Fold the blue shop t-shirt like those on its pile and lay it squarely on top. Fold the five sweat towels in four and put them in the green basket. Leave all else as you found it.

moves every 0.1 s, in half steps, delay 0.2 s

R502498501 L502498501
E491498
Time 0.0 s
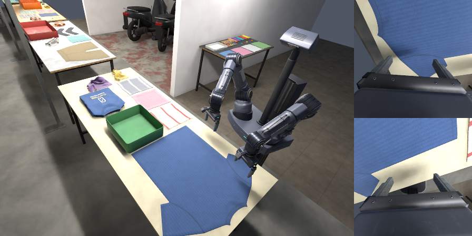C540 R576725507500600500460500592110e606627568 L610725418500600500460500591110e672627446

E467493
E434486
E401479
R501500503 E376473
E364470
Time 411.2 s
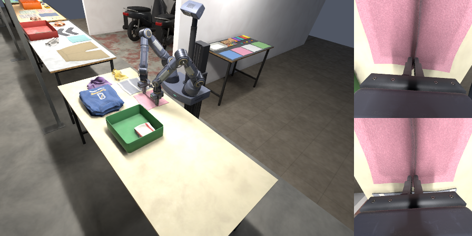C540 R440757645500600500424500436005e441634690 L474757602500600500577500564006e518636586

hold
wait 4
R502496501 L504496501501500498500
R502486501501500498500 L504486501
R500476500 L505476504503500497500
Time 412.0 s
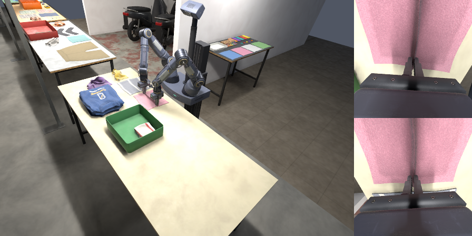C540 R440757645500600500424500436004e441634690 L474757602500600500577500564005e518636586

R500470500503500497500 L506470505
R500466500 L506468502503500497500
R502466501503500497500 L505466504503500497500
R502464501503500497500 L505462504503500497500
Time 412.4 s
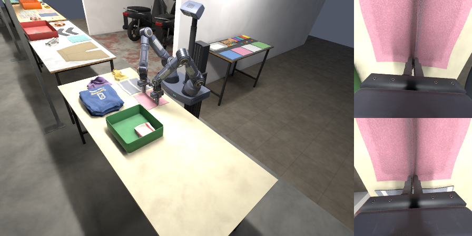C540 R440753645501600501424502436004e442632693 L474753602501600501577498564005e522634586

R503462503503500497500 L507462504503500497500
R505460504503500497500 L509460505504500495500
R506458505504500495500 L509458508504500495500
R508456506507500495500 L511456509505500494500
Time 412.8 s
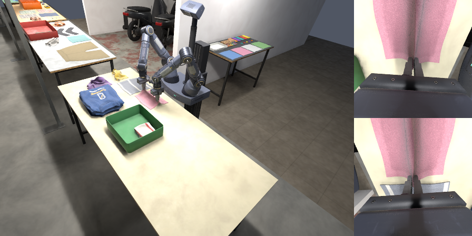C540 R440745645504600503424504436004e445630697 L475745603503600503577495564005e527632586

R511454509508500494500 L512454510506500492500
R515452510508500491500 L517454511508500491500
R515454513509500489500 L518454512506500489500
R517458514509500489500 L517458514506500489500
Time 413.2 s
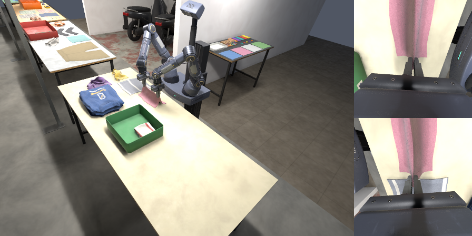C540 R441736647507600506424510436004e449627702 L477736604507599507576490564005e532629586

R520462516509500489500 L519462515509500489500
R522468518508500491500 L520468516509500489500
R523472519508500491500 L522472518509500489500
R525480520509500489500 L523480519509500489500
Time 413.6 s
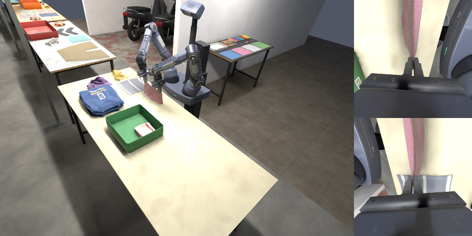C540 R445727649515598512425519437004e452625705 L480727607515598512575481563005e537627587

R525486520509500489500 L524486517509500489500
R525492520509500489500 L526492519509500489500
R525498520509500489500 L525498520508500491500
R523502519508500491500 L525502520508500491500
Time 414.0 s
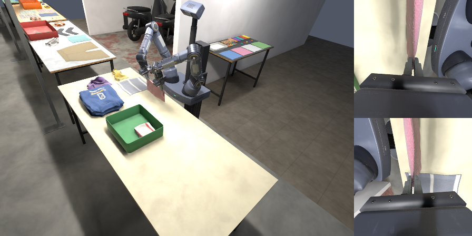C540 R449723653521596517426527438004e454624707 L484723610521596517574473562005e538626587

R523504519508500491500 L524504517508500491500
R522506518508500491500 L524506517508500491500
R520506516509500492500 L520506516506500492500
R520506516508500494500 L520506516506500492500
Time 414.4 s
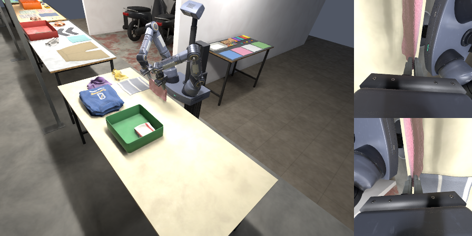C540 R454723657528593523429537440004e453625707 L490723615528593524571463560005e538627587

R517506514505500494500 L517506514506500492500
R511504509 L512504507
hold
hold
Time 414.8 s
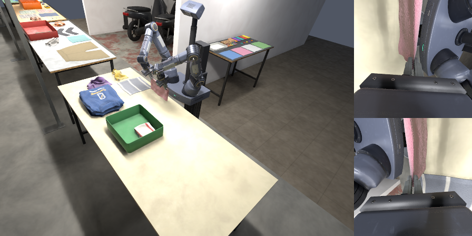C540 R458724660533590528431543442004e452625706 L493724618533590528569457558005e537628586

hold
hold
hold
hold
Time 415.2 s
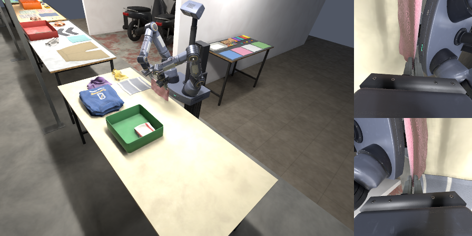C540 R458724661533590528431544442004e452625706 L494724618534590528569456557005e537628586

R503498500
hold
hold
R502500501
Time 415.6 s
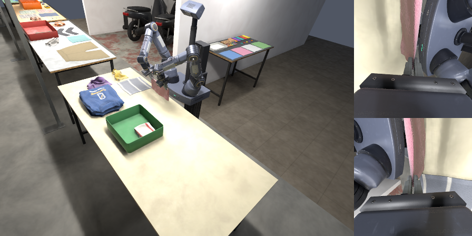C540 R458724661533590528431544442004e452625706 L494724618534590528569456558005e537628586

hold
hold
hold
hold
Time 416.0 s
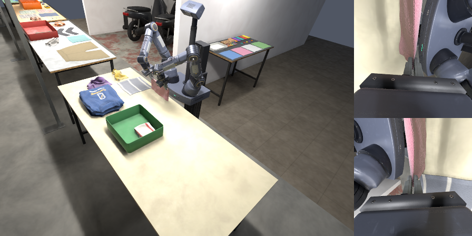C540 R458724661533590528431544442004e452625706 L494724618534590528569456558005e537628586

hold
hold
hold
R498508499501500498500 L500508500501500498500
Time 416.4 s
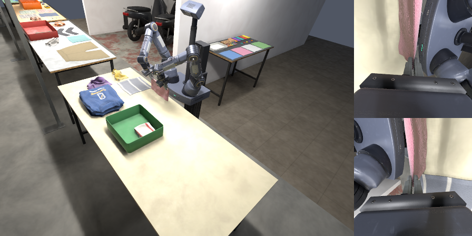C540 R458724661533590528431544442004e452625706 L494724618534590528569456558005e537628586

R497516497503500497500 L498518496503500497500
R495522496504500495500 L497524495503500497500
R495522496504500495500 L495522496503500497500
R492522494504500495500 L492520494504500495500
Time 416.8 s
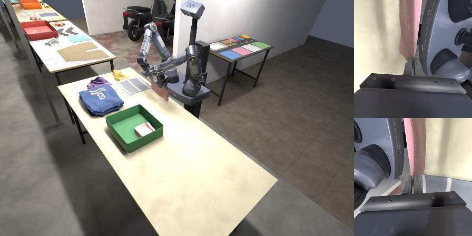C540 R458726660534590529432544442004e450626704 L494726618534589529569455557005e535629585

R490518490504500495500 L489520491505500494500
R487520487504500495500 L487520487505500494500
R485520487505500494500 L487520487505500494500
R485520487505500494500 L485520487505500494500
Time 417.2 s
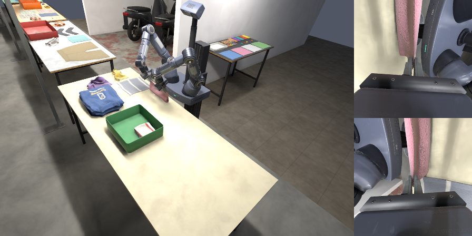C540 R456731659538587531433549444004e445630699 L491731616537587532567451556005e530632582

R485520487507500495500 L485522487505500494500
R485520487507500495500 L485522487505500494500
R483522486505500494500 L484522485505500494500
R485522487505500494500 L484522485505500494500
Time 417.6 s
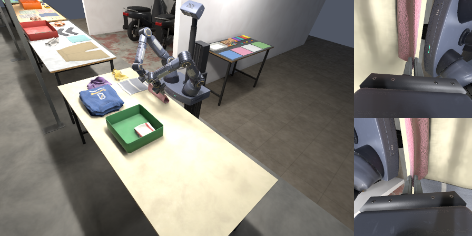C540 R452736656541584535436554446004e440635693 L488736613541584535564446554005e524638579

R485522487506500492500 L485522487506500492500
R483522486506500492500 L485522487506500492500
R483522486505500494500 L483520486505500494500
R485522487505500494500 L483520486505500494500
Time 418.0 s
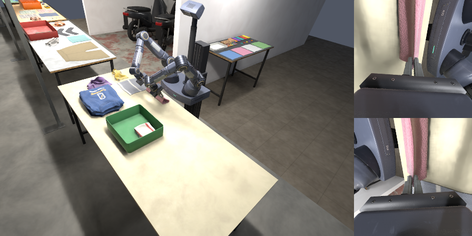C540 R449740652545580538438559448004e434641687 L484741610545580539562440552005e517644576

R485520487505500494500 L486522486505500494500
R485520487505500494500 L486522486505500494500
R485518487505500494500 L486520489505500494500
R486518489505500494500 L486518489505500494500
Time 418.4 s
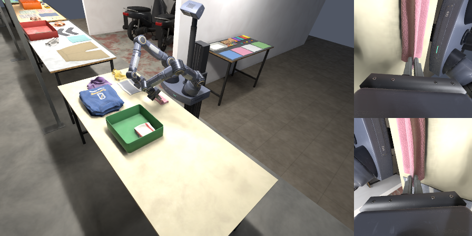C540 R445745649549576541442564451004e430648682 L480745607549576542559435549005e512651574

R486518489505500494500 L486518489505500494500
R488518490504500495500 L489516488504500495500
R488516490504500495500 L489516491503500497500
R489514491 L489514491
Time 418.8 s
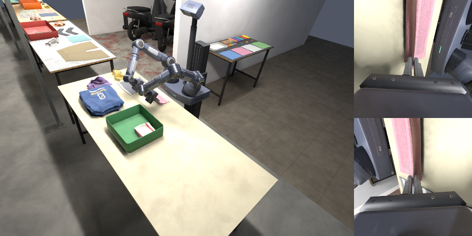C540 R442749647552573544444568453004e427655677 L477749604552573544556432547005e507658573

R489514491 L489514491500502497500
R494508495 L495508493
L500502497500500500500
hold
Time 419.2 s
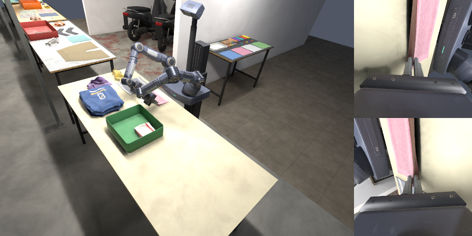C540 R438753644554571545446571454004e425660674 L474753602554571545554429545005e504663572

hold
R503496503500500500510 L503496503500500500510
R505494504500500500516 L505494504500500500516
R507492504 L506492505
